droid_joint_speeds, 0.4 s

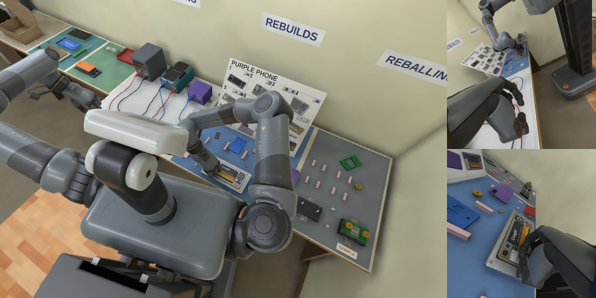R joints 101 16 -112 88 -65 88 14, 346 9 14, 1 0 -100, -40 -92 0, 0, tips 17 40 106, 24 51 107, 6 44 75, -13 40 66. L joints 25 112 -44 85 151 -82 -103, 385 539 144, -1 0 -100, -13 99 0, 4, tips 17 -32 108, 25 -60 109, 6 -44 75, -13 -40 66. Torso joints 623. Base. Camera -35 -150 843, 50 14 -85, 29 -96 1

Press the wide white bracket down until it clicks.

[0.00, 0.00, 0.00, 0.00, 0.00, 0.00, 0.00, 1.00, 0.002, -0.002, -0.003, 0.000, -0.002, -0.003, 0.000, 0.000, -0.006, 0.000, 0.000, -0.008, 0.00, 0.00, 0.00, 0.00, 0.00, 0.00, 0.00, 0.96, 0.000, 0.003, 0.000, -0.001, -0.004, 0.000, 0.000, 0.000, 0.000, 0.000, 0.000, 0.000, 0.000, 0.000, 0.000, 0.000]
